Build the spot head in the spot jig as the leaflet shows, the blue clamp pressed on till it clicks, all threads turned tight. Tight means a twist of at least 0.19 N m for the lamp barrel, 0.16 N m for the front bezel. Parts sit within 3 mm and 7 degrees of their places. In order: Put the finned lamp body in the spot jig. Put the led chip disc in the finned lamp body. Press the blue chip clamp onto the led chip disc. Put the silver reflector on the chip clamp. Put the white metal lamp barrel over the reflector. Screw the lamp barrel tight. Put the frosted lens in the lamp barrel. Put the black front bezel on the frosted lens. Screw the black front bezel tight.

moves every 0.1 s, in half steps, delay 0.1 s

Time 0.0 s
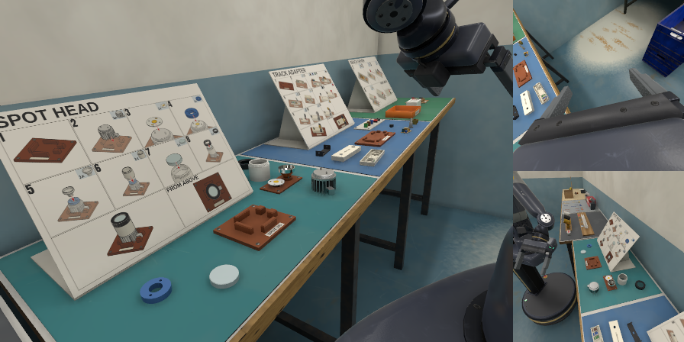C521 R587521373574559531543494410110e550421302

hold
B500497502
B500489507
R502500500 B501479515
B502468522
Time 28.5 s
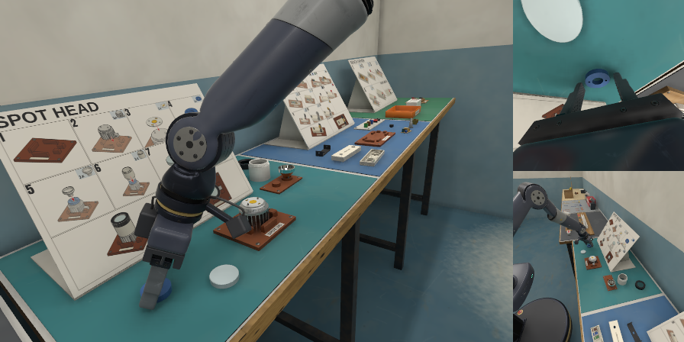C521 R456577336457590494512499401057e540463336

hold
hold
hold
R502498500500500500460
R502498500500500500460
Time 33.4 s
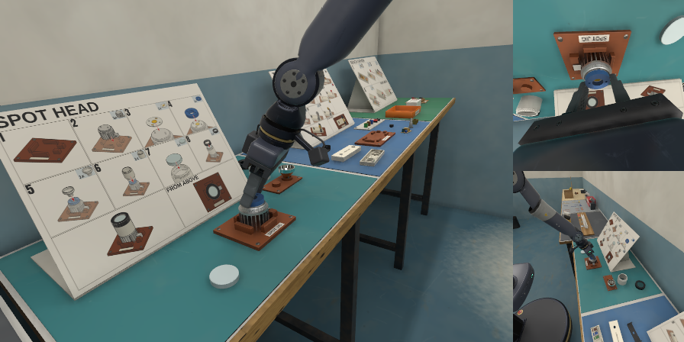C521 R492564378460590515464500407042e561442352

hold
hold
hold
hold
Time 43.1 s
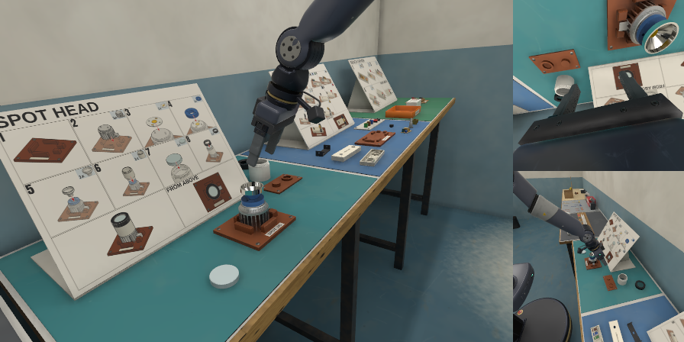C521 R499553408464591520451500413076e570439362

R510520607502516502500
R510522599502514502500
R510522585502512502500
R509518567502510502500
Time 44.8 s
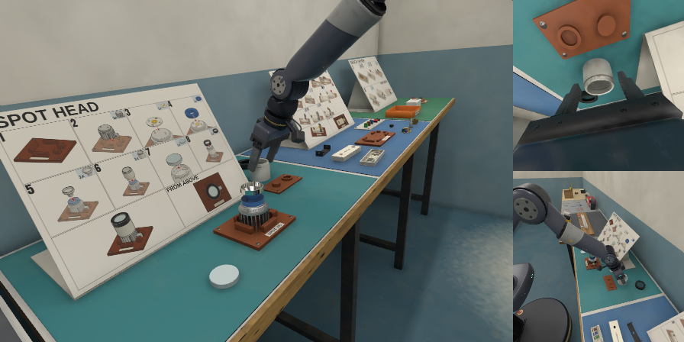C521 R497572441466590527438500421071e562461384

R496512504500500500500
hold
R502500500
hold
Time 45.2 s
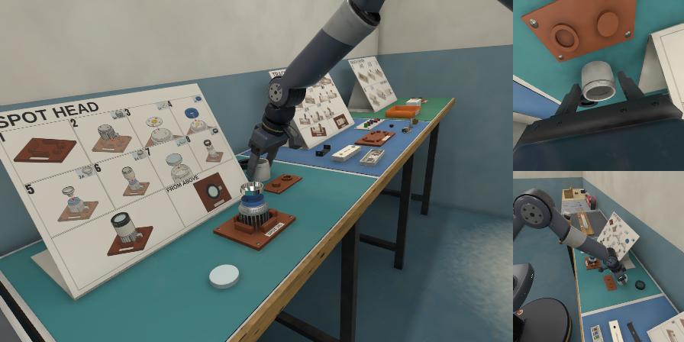C521 R496573442466590527438500421071e561462384

hold
R502498500500500500460
R502498500500500500460
R502498498500500500460
R500500498500500500460
R500498500500500500490
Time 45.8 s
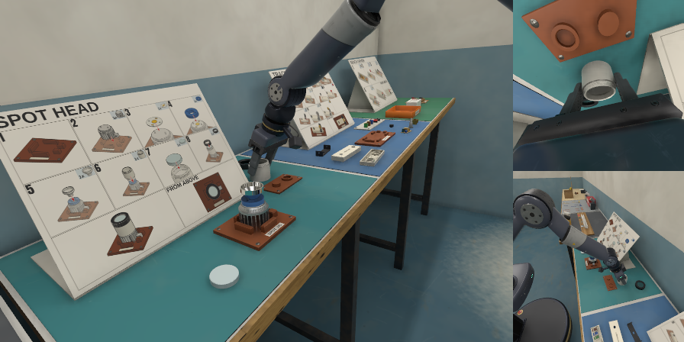C521 R496573442466590527438500421058e561462384

R502498500500500500490
R502500500500500500490
hold
R502494498500498500500
R504488494500496500500
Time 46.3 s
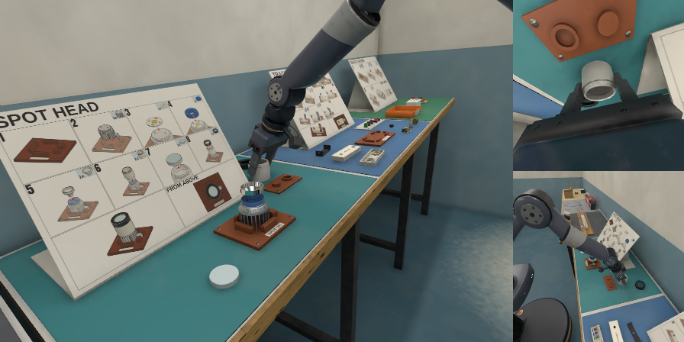C521 R496573442466590527438500421057e561463384

R509472487500488500500
R512456475500478500500
R515446459500466500500
R514438443500456500500
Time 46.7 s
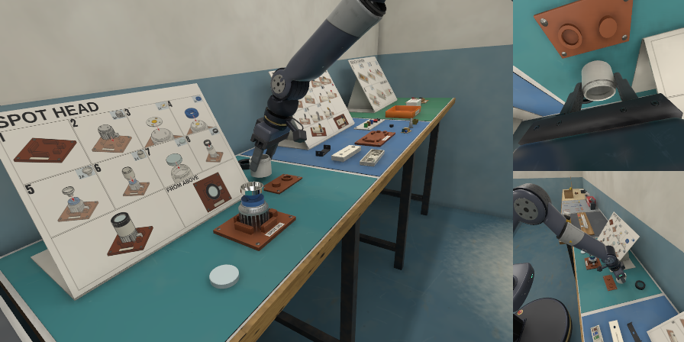C521 R497568439464590523446500416057e563458383

R511436431500452500500
R504442420500450500500
R497450411500448500500
R491458405500446500500
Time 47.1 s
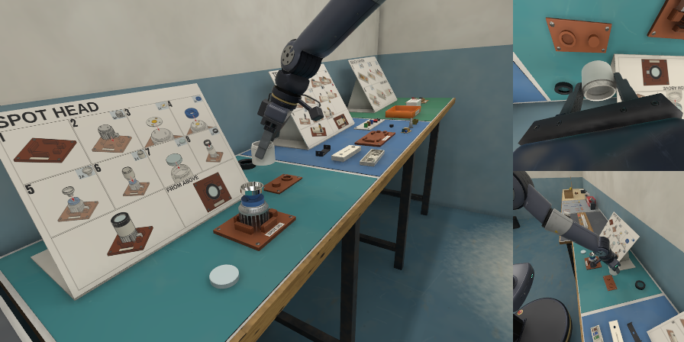C521 R499556425458590510478500403057e570446376

R487468403498446500500
R486478401498448500500
R486486399500448500500
R486494399500448500500
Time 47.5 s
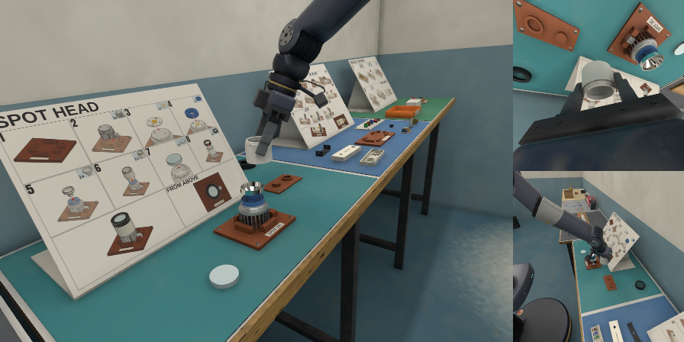C521 R497548404457590493517500402057e572440368

R487500405498450500500
R492506417498456500500
R497506434498466502500
R500504454500478502500
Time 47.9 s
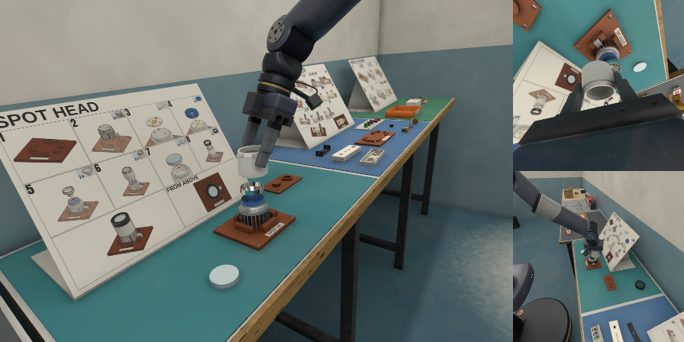C521 R494549384463590478552500414057e569440363

R500502474500488500500
R501500492500494500500
R502498500
hold
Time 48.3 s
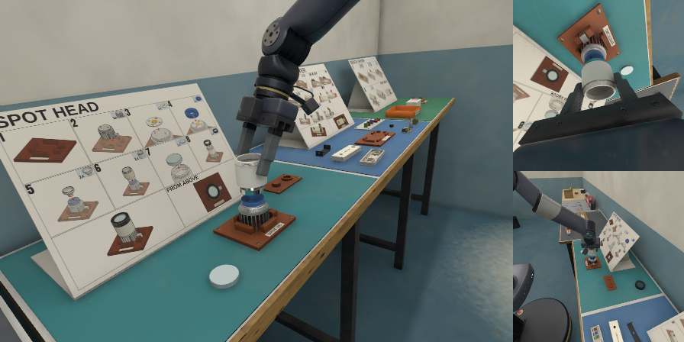C521 R493550377465590473561500421057e568440361

hold
R502500500
R500502500
R500504498
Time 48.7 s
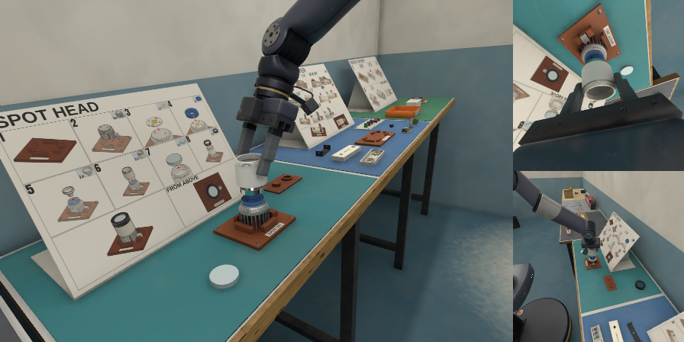C521 R493550377465590473561500421057e567440361

R500506498
R502508500498500498500
R502510500
R502510500500500500500
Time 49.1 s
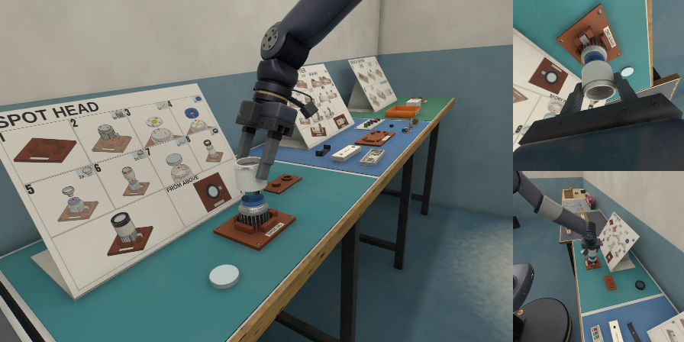C521 R493551377466590472561499421057e566441362

R502510500
R502508500
R502508500
R502510498
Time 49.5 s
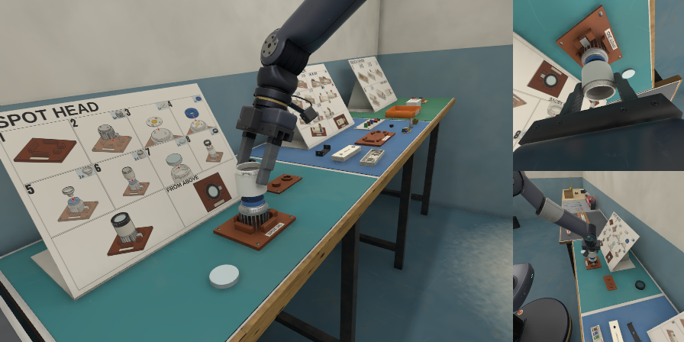C521 R493554377466590473561499421057e565442362

R502510498
R502508500
R502508500
R502510500
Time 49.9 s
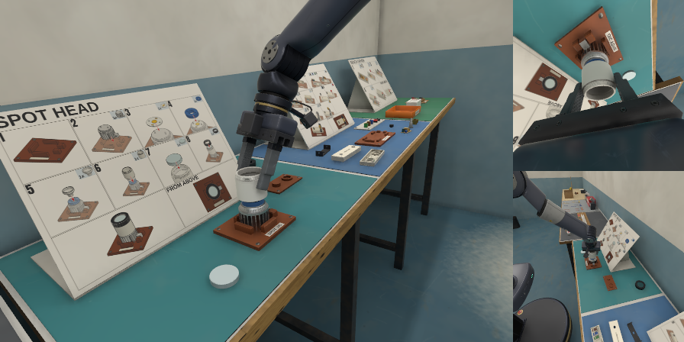C521 R493556377466590473561499421057e564443363

R502510500
R502508500
R504508500
R504510500
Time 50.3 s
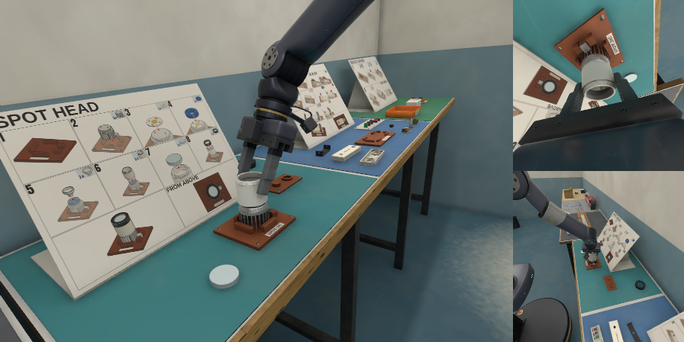C521 R493559377466590473561499421057e563445364

R502510500
R502508500
R502504500
R502502500
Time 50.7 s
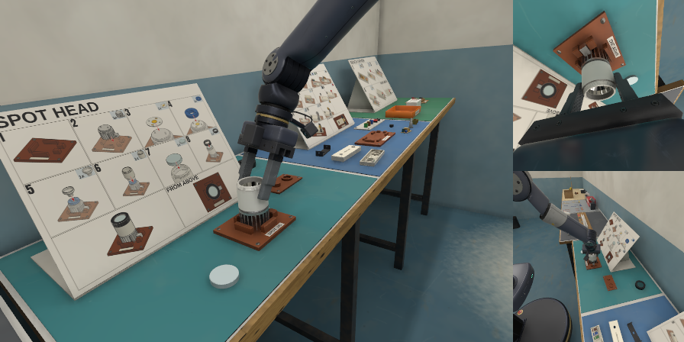C521 R493561377466590473561499421057e562446364

hold
hold
R502502500500510500500
R500502500500522500500
R500502498500538500500
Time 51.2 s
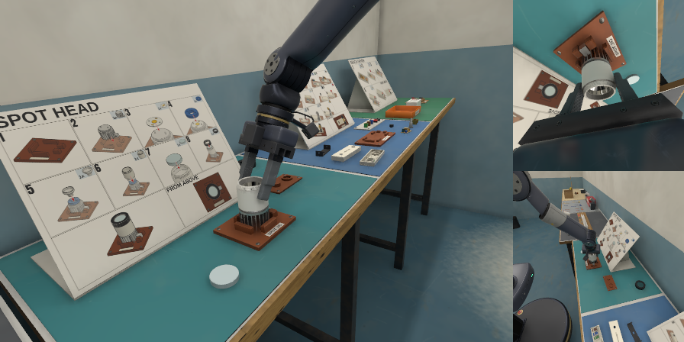C521 R493561377464590474557499418057e562446364

R500502500500552500500
R502502500500562500500
R502502500500566500500
R502500500500560500500
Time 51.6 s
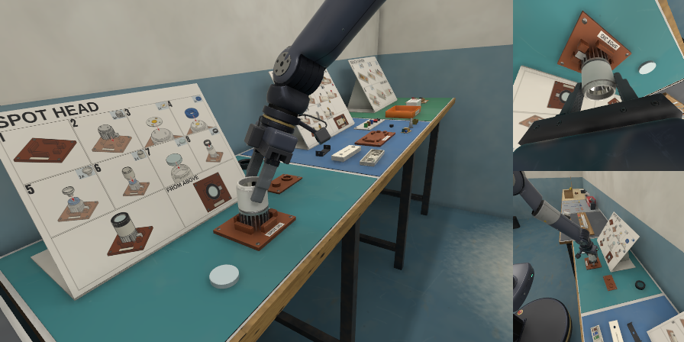C521 R493561377457590491521500402057e564442360

R502500500500554500500
R502502500498546500500
R502502498498540500500
R502500498500534500500
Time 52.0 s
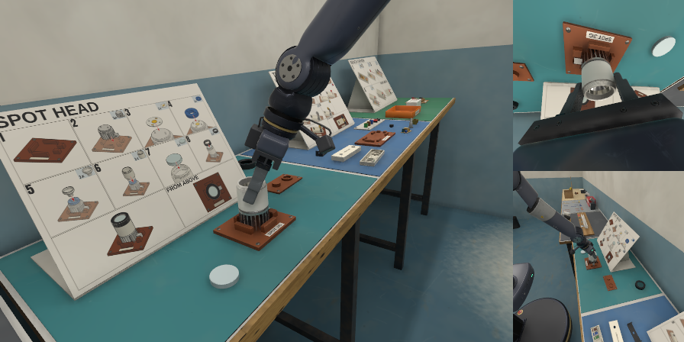C521 R493561378457590507483500402057e564440355

R502500498500532500500
R502500498498532500500
R502500498498532500500
R502500498500534500500
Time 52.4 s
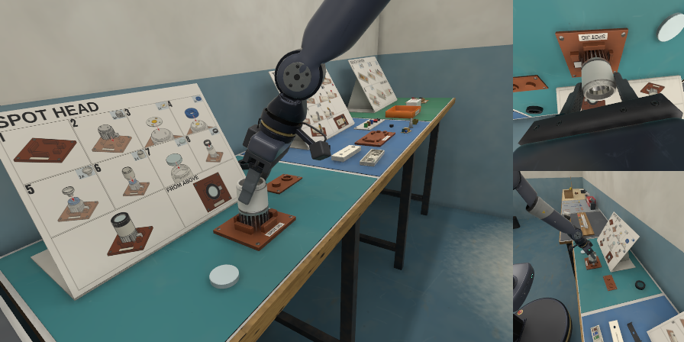C521 R493561378461590518459500409057e563440351

R502500498498536500500
R502500498498542500500
R502500498498548500500
R502500498498556500500
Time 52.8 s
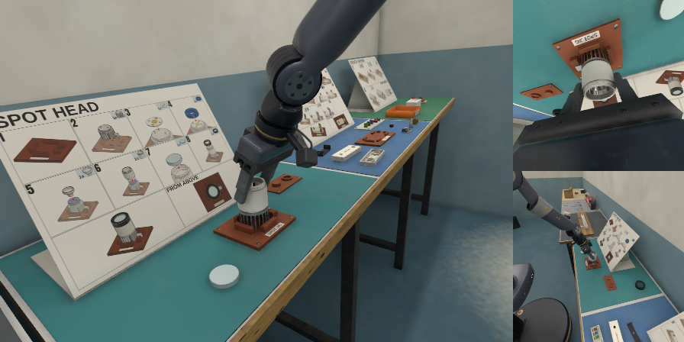C521 R493561378468590529434501425057e561441348

R504502498498564502500
R504502498498564502500
R502502496498558500500
R502502496498544500500
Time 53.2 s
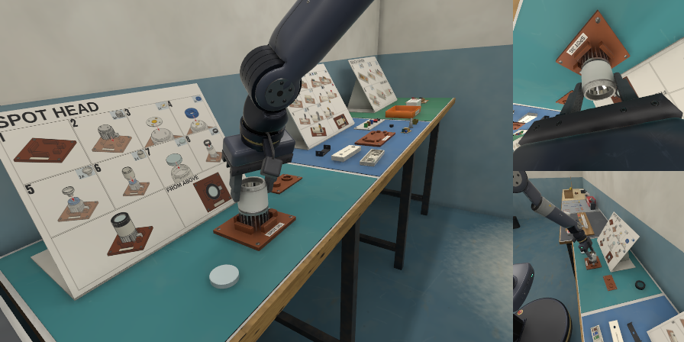C521 R493561378484590541408501462057e557443344

R502502496498528502500
R502502496498514502500
hold
hold
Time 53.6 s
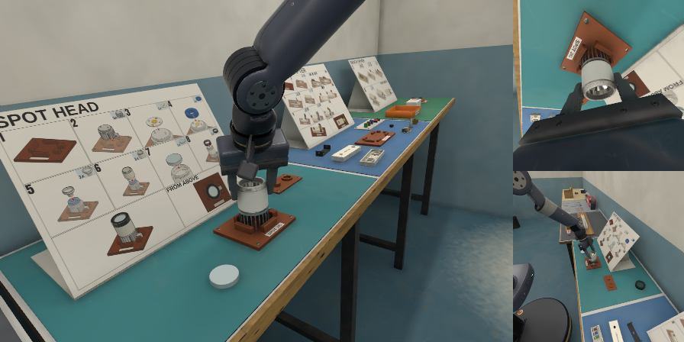C521 R493561378492590544402501479057e554446343

R502498500500500500500
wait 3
R502498500500500500521
hold
hold
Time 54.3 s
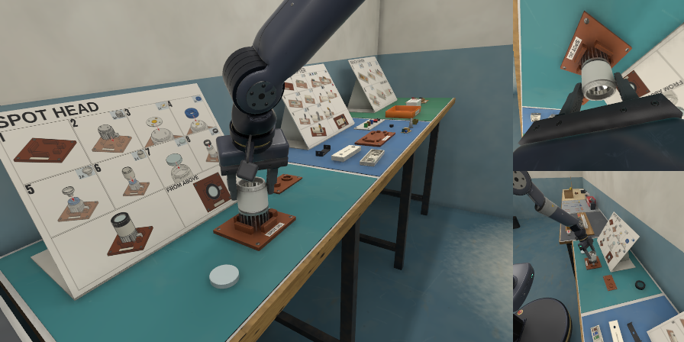C521 R493561378492590544402501479068e554446343

hold
hold
R502498500496490500500
R502500500494478500500
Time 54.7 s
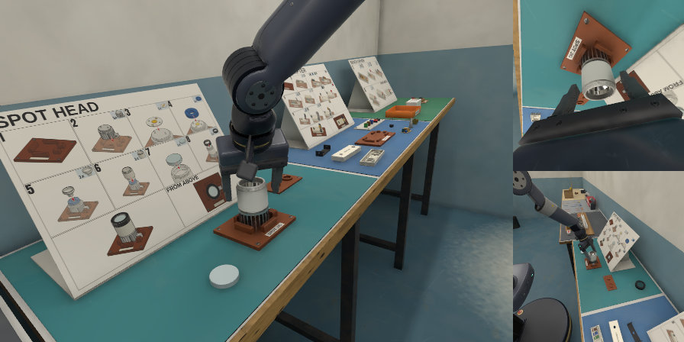C521 R493561378492590543402501478078e554445343

R502500500490464497500
R502500498485448493500
R500498500485442491500
R502500500485440491500
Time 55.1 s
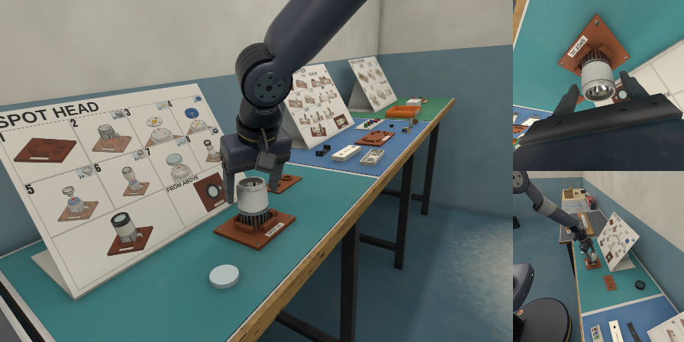C521 R493561378484593533411501454078e557444346

R502502498485438489500
R502500498487436487500
R502500498489428481500
R502500498492422479500
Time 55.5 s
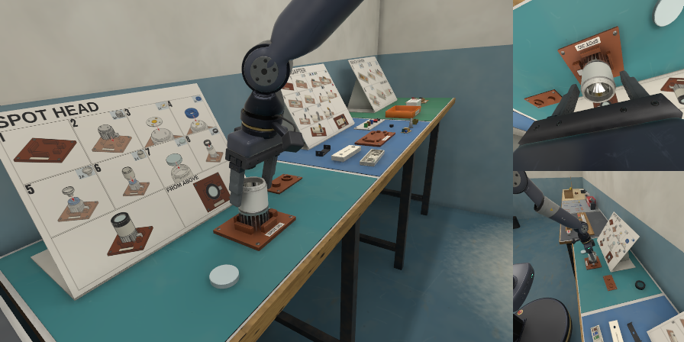C521 R493562378481597514441500419078e559443351

R504502498494414477500
R504502500496406476500
R504500500500404480500
R504500500501402486500
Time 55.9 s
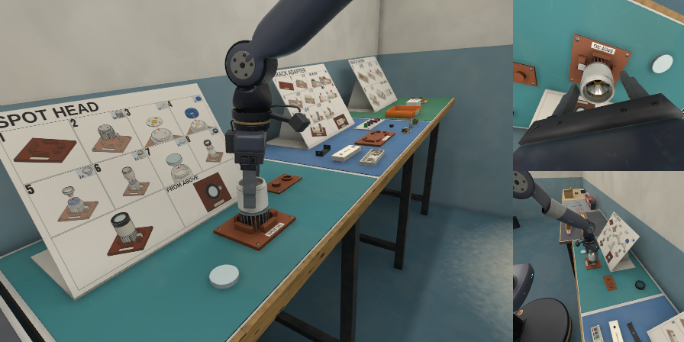C521 R493562377496600500510500401078e555448355

R502498500502400494500
R502498500502400498500
R504498500500400500500
R502498500500398500500
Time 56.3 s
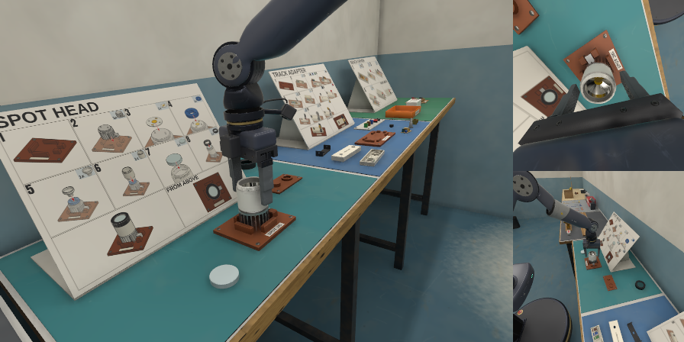C521 R493562377501600500576499435078e554449355

R502498500500398500500
R502498500500400502500
R502500500500400502500
R504498500500400500500
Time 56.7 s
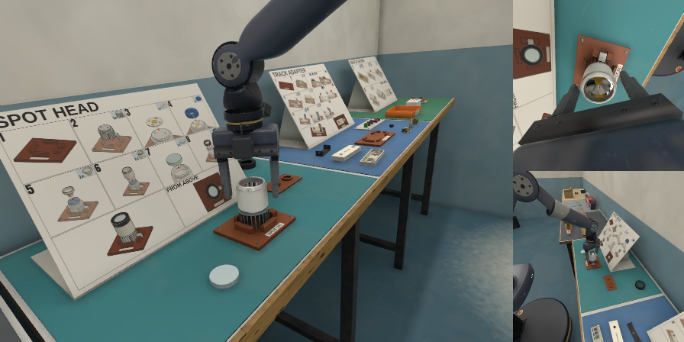C521 R493562377501600499600499496078e554449355

R502498500500402500500
R502498500500408502500
R502498500500426502500
R502498500500450500500
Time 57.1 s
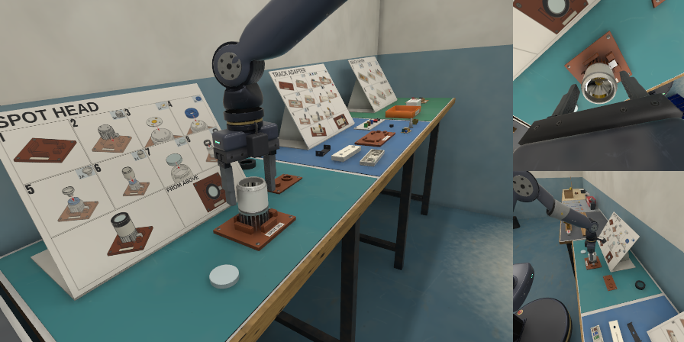C521 R493562377501600499573500569078e554449355

R502498500500474500500
hold
hold
R504498500500504500460
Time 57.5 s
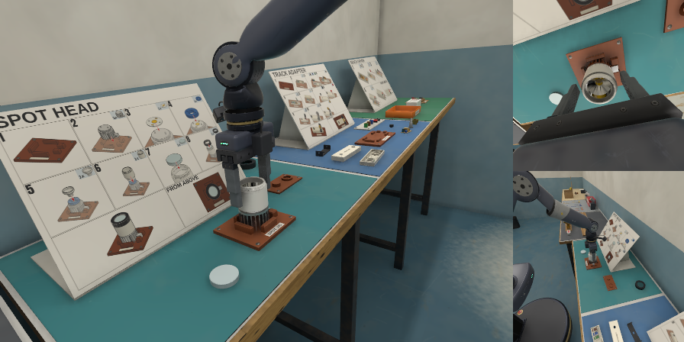C521 R493562377501600499560500580078e554449355

R502498500500506500460
R502498500500510500460
R502498500500520500460
R502500500500542500460
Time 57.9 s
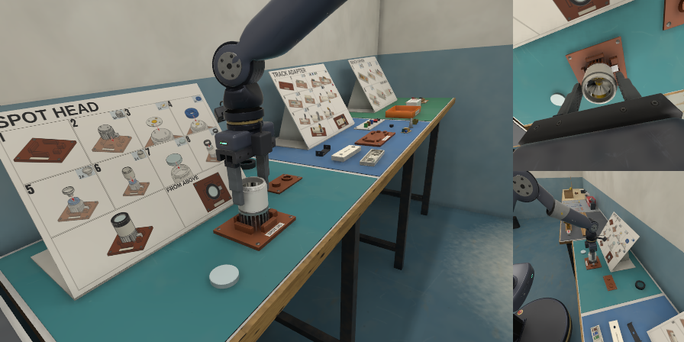C521 R493562377501600499563500577060e554449355

R502500498500564500490
R502500498500586500490
R502500498500600500490
R502500500500606500500
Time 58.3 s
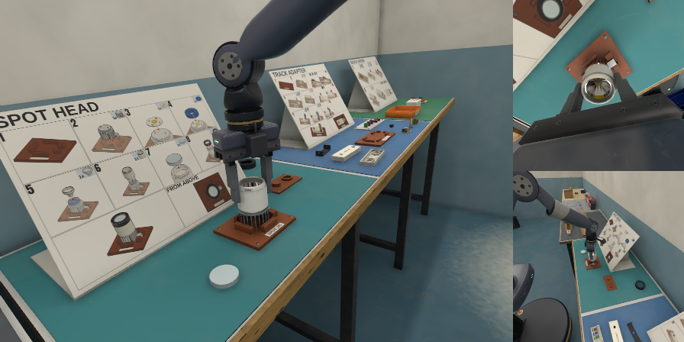C521 R493562377501600499591500542057e554449355

R502500500500604500500
R504500500500606500500
R504500498500608500500
R504500498498608500500
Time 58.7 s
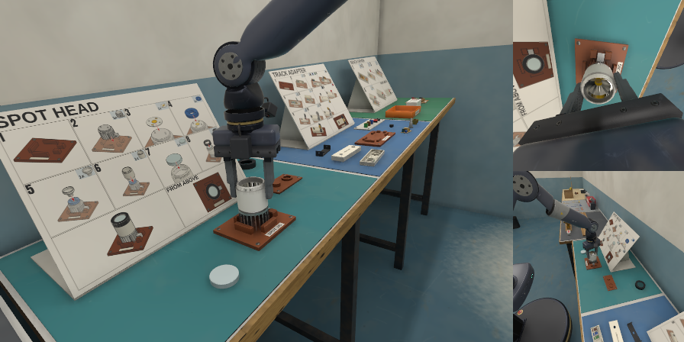C521 R493562377500600500589500455057e554449355

R502500498498606498500
R502500498498606498500
R504500498498606500500
R504500498498606500500
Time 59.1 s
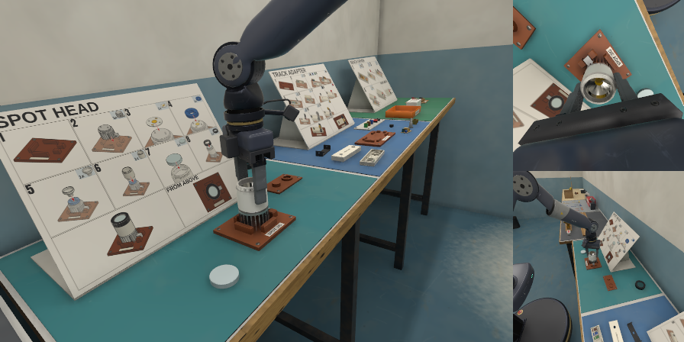C521 R493562378501600500539500408057e554449355

R504500498498608500500
R502500500498608500500
R502500500498608500500
R502500500498606502500
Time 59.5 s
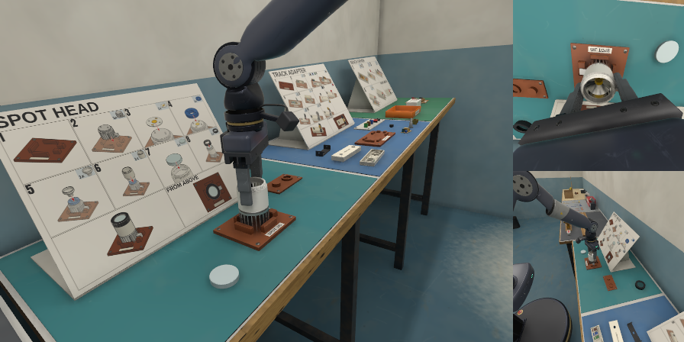C521 R494562378501600500452501413057e554450355

R502500498498606502500
R502500500498608502500
R502500500498608502500
R502500500498606502500
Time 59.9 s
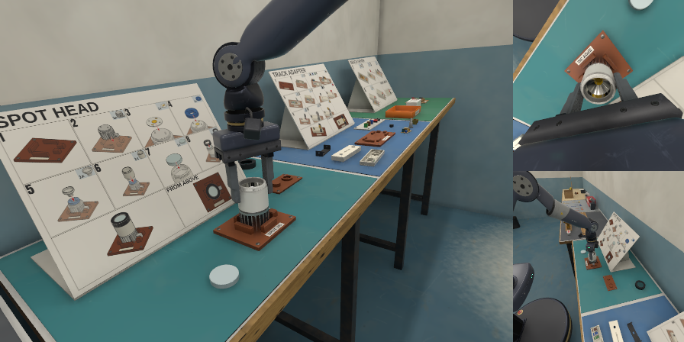C521 R494562378501600500404501474057e554450355

R502500500500606502500
R502500500500606502500
R502500500500606502500
R502500500500606502500
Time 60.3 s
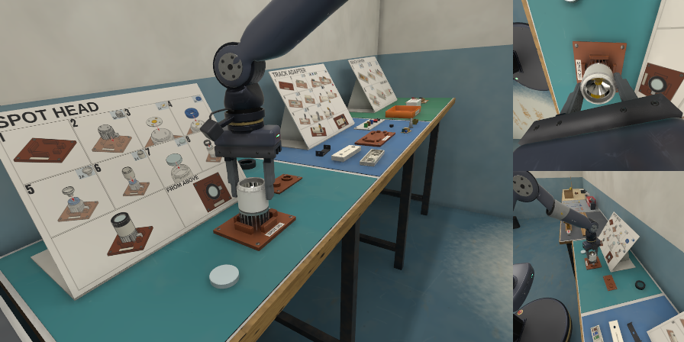C521 R494562377501600500409501542057e554449355

R502500500500608500500
R502500500500608500500
R502500500500602500500
R502500502500586502500
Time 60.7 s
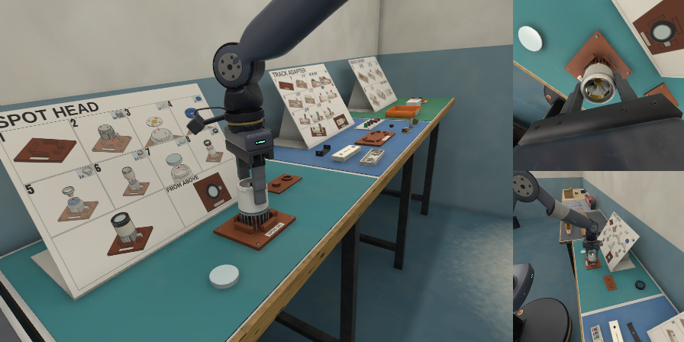C521 R494563377501600499477501597057e554450355

R502500502502562500500
R502500500502534500500
R502500500
hold
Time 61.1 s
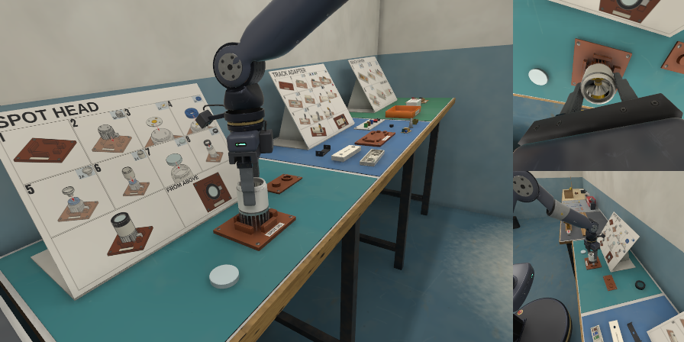C521 R494563377501600499516501599057e554450355

hold
R502500500500494500511
R502500500500484500500
R504500500502460500500
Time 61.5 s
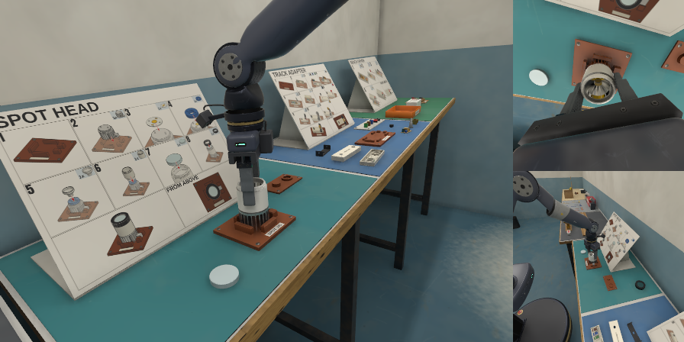C521 R494563377501600499513501599061e554450355

R502498500502436502500
R502496500500414502500
R502498500500400500500
R502498500500394500500
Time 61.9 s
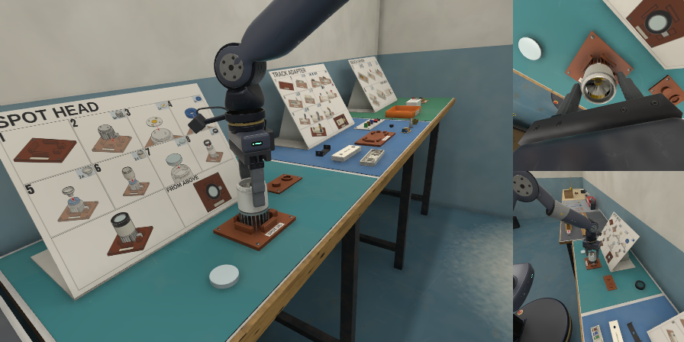C521 R494563378501600500452501588068e554449355

R502498500500392500500
R502498502500392500500
R502498500500394500500
R502498500500394500500
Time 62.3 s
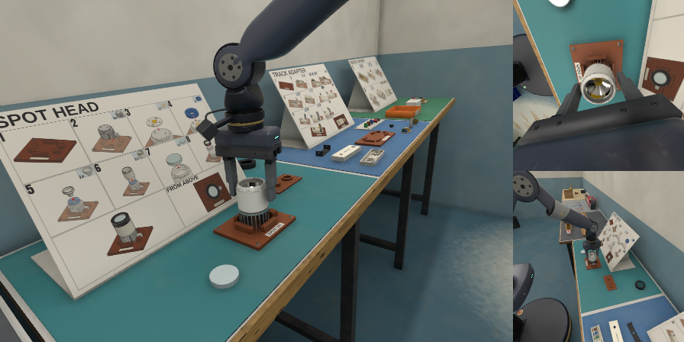C521 R494563378501600500403501526068e554450355

R502498500500394500500
R502498500500394500500
R504498500500394500500
R504498500500392502500
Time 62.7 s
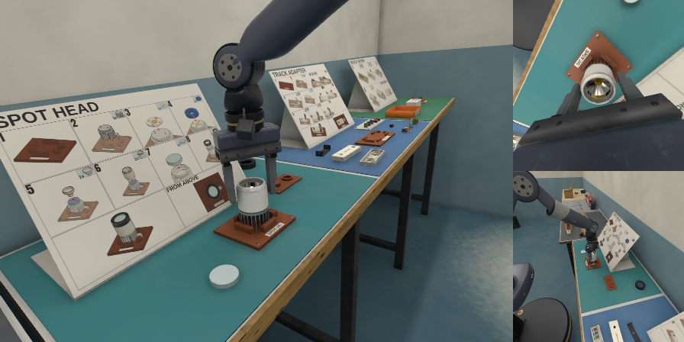C521 R494563378501600500410501457068e554450355

R502498500500394502500
R502498500500394500500
R502498500500392500500
R502498500500392500500
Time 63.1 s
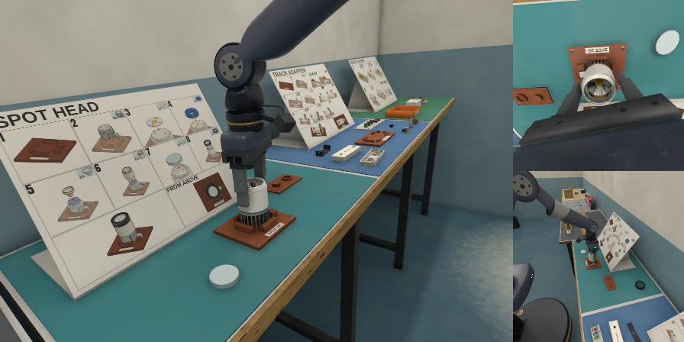C521 R494563378500600499478499402068e554449355

R502498500500394500500
R502498500500394500500
R502498500500392500500
R502498500502392500500
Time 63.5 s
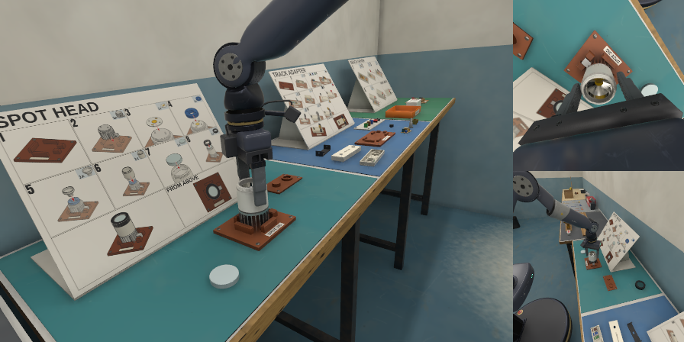C521 R494563378501600499547499412068e554450355

R502498498502394502500
R504498498500394500500
R504498500500394500500
R502500502500392500500
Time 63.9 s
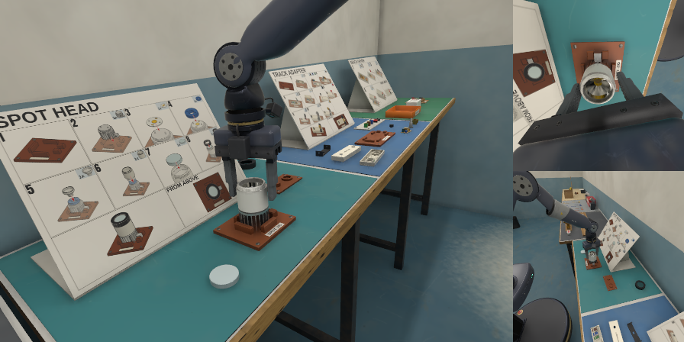C521 R494563377501600500598499482068e554449355

R502498500500392500500
R502498500500394500500
R502498500500398502500
R502498500500414502500
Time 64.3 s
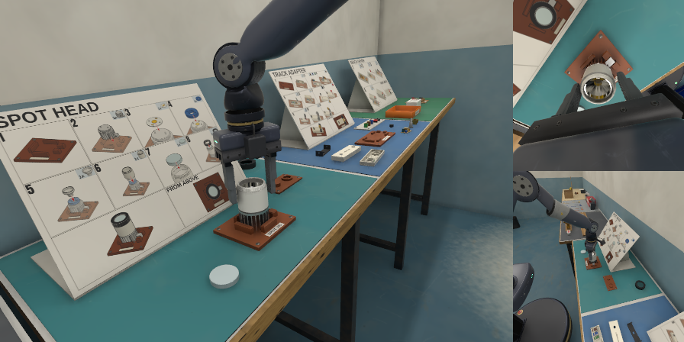C521 R494563378501600500587499550068e554450355

R502498500500438500500
R502498500500466500500
hold
hold
